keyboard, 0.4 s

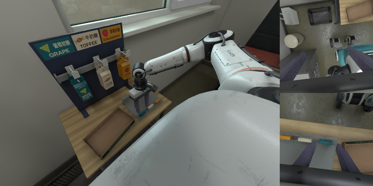R 16 535 377, 7 99 -9, -75 0 -66, 61. L -324 -7 -130, 0 100 0, 72 0 69, 128. Base. Head -44 47. Camera 619, 0 73 69, 100 0 0

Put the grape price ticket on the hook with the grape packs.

R> f6
